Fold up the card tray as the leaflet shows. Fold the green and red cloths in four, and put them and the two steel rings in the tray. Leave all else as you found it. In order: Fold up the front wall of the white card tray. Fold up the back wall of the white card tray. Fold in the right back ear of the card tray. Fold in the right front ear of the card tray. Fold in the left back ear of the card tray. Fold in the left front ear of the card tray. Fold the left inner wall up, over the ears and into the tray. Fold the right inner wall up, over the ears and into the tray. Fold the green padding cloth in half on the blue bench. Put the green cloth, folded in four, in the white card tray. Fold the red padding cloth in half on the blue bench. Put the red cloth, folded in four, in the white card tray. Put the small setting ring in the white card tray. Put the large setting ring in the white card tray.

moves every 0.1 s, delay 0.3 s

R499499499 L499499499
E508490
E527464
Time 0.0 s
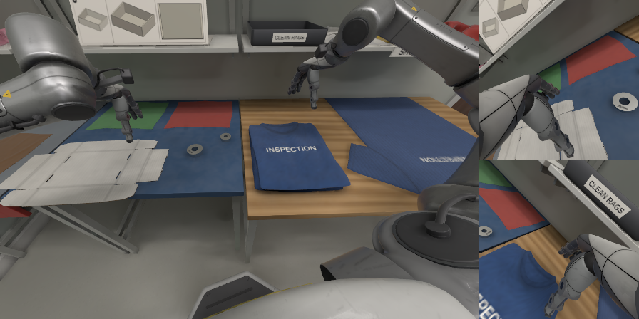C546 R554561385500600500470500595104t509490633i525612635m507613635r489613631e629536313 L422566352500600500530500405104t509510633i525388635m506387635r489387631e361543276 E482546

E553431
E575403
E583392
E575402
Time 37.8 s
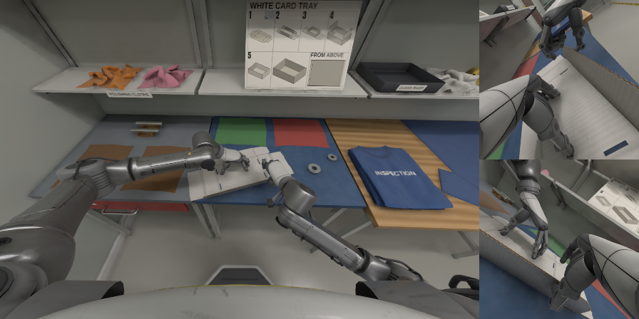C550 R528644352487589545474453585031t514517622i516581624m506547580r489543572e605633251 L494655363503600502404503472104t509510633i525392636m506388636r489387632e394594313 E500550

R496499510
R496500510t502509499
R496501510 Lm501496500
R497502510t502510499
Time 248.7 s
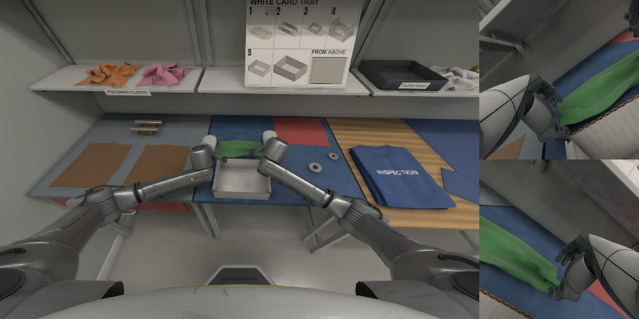C550 R531641391502595531504469595053t513516634i525585635m506586635r489586632e592622291 L470648392502593537496537407054t513484634i524414635m506414635r488414632e395611298 E500550

hold
R500499506497500500500t500502500i500498500m500498500r500498500
R500499513493500500500t501505500i500495500m500495500r500494500
R499499516491500500500t501508500i500492500m500492500r500491500
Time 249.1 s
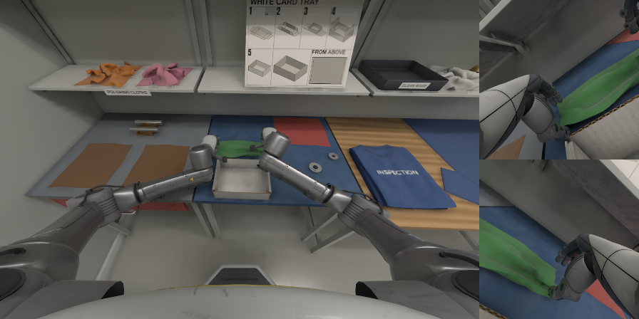C550 R530639392502596529503471596053t513516634i525585635m506586635r489586632e592619295 L470648392502593537496537407054t513484634i524414635m506414635r488414632e395611298 E500550

R499499515492500501500t502510500i500490500m500490500r500490500
R500499515492500501500t502511500i500489500m500489500r500489500
R500499515492500500500t502510500i500489500m500489500r500489500
R500502513492500500500t502510500i500489500m500489500r500489500
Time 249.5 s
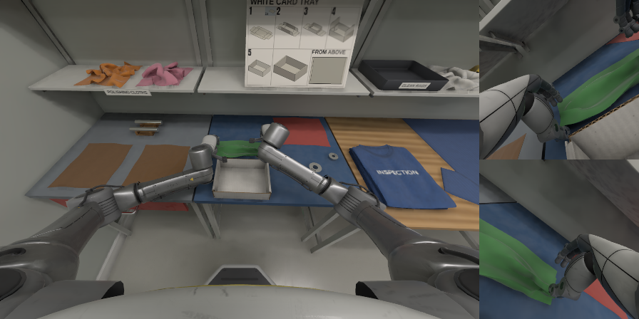C550 R530640397501598519503481598041t514522634i525579635m506580635r489579632e590616300 L470648392502593537496537407054t513484634i524414635m506414635r488414632e395611298 E500550

R500506511492500500500t501509500i500495500m500495500r500494500
R500509509492500500500t500502500i500495500m500495500r500495500
R500510508492500500500t500503500i500497500m500497500
R501511508492500500500t500502499i500497499m500498499
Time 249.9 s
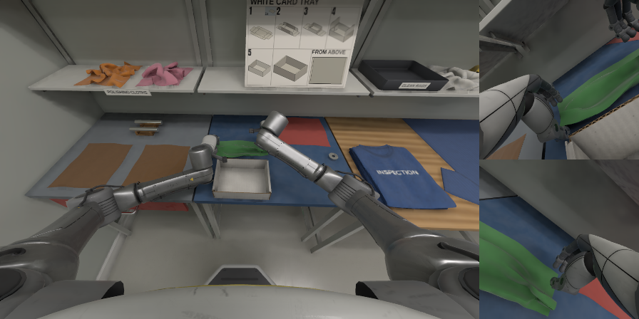C550 R530640402501600508504492600019t516533634i525567636m506568635r489567632e586611307 L470648392502593537496537407054t513484634i524414635m506414635r488414632e395611298 E500550

R500510507493501501500t501512496i499493497m500497498
R500509504496501501500t500501500i500499500m500499500
R501508501499500500500t500503499i500499500m500499500
R501508499t500508498i499496499m500497500
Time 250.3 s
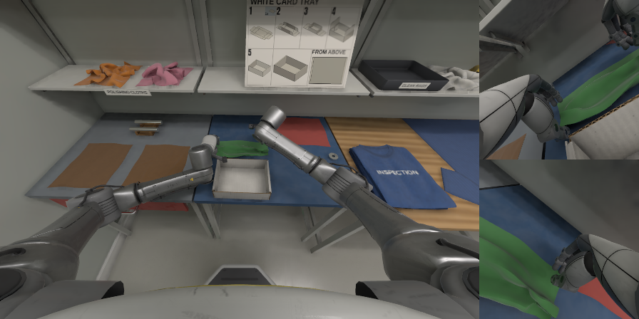C550 R530646406500600494504506600007t517538634i525561635m506563635r489562632e581607312 L470648392502593537496537407054t513484634i524414635m506414635r488414632e395611298 E500550

R500508499t499497501i500502500m500500501
R500508499500500500500t499498501i500501500m500501500
R500507499t499494502i501504501
R501504499m500501500 L501499499
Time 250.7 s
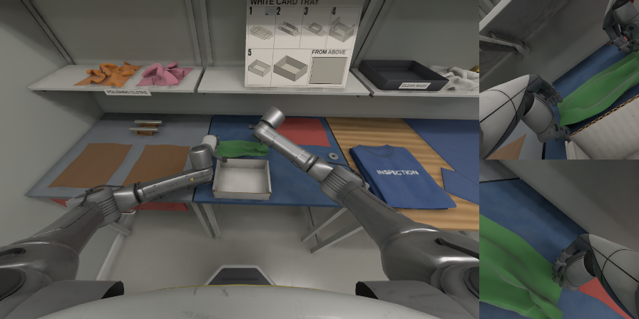C550 R530650407500600491504509600000t518545632i524558634m506560635r489562632e579607312 L470648392502593537496537407054t513484634i524414635m506414635r488414632e395611298 E500550

hold
Rt500501500i500502501r500497500
Rt500506498i500499500m500499500r500495500
R500501499499500500500t500507498i500498500
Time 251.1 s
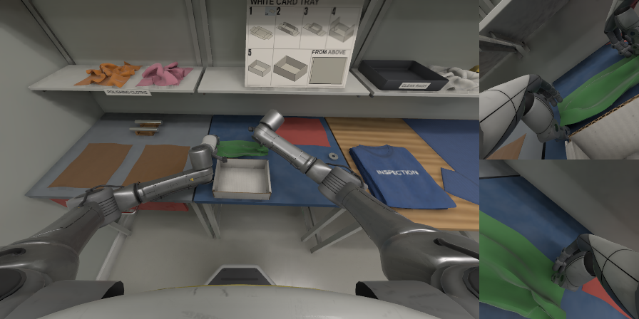C550 R530652407500600491504509600004t517540634i524560634m506562635r489562632e578608312 L470648392502593537496537407054t513484634i524414635m506414635r488414632e395611298 E500550

R501500500496500500500t500505499
R501500502493500500500t500502500
R501500505t499500500i500501500
R501499507498500500500r500499500
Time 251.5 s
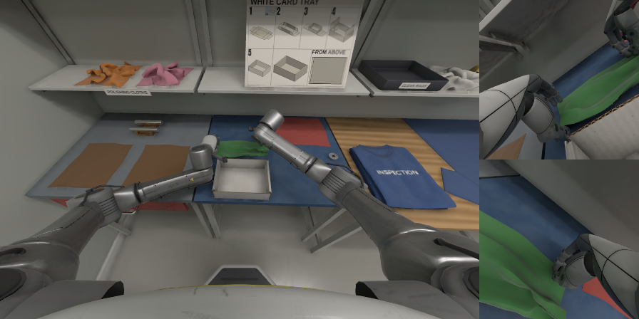C550 R530652407500599490504510599000t518545632i524558634m506560634r489558632e578607312 L470648392502593537496537407054t513484634i524414635m506414635r488414632e395611298 E500550

R501499509t499499501
R501499509t499498501i500502501
R501499509
R501499509t499496501i501504502m500503501r500506500
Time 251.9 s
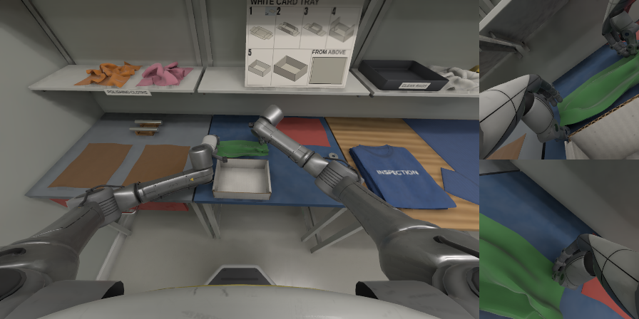C550 R531652410500599484504516599000t518545633i524558634m506560634r489557632e575604316 L470648392502593537496537407054t513484634i524414635m506414635r488414632e395611298 E500550

R501499509i501505502 L500499499
R501500509i501506502
hold
R500500501t500499500i501506502
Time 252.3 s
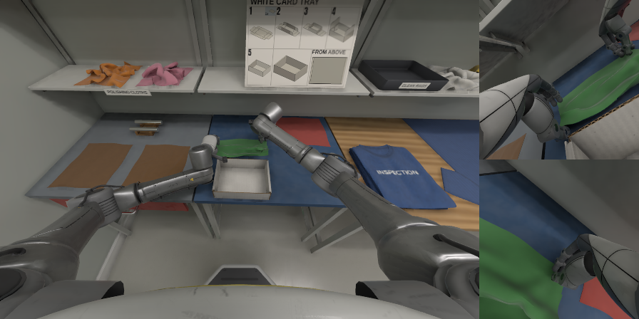C550 R531652414500599484504516599002t517541634i524559635m506561635r489559632e572601318 L470648392502593537496537407054t513484634i524414635m506414635r488414632e395611298 E500550

hold
Ri501506502
Ri501506501m500499500
Rt500499500i501507501m500501500r500501500 L500498499
R500500497t499495500i501512501m500504500r500505500e501498501 L498493499
R500500496t499492500i501516501m500509500r500508500 L496488500499500501500e496491506
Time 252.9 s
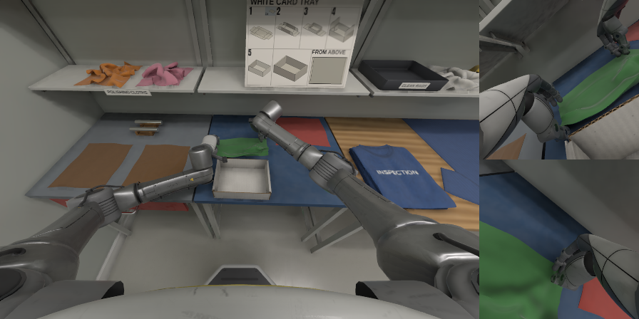C550 R531652417500599484504516599006t517539635i525561635m506563635r489563632e570599320 L470648392502593537496537407054t513484634i524414635m506414635r488414632e395611298 E500550

R501500495t498490499i501520500m500512500r500509499 L496485500498500501500e495488508
R501500495501500500500t498489499i500521499m500511500r500510499 L496485500e495489507
R501500495502500500500t498489500i500522499m500510500r500511500 L495486500498500500500
R501501495502500500500t498489500i500520499m500510500r500512500 L494487501497500500500
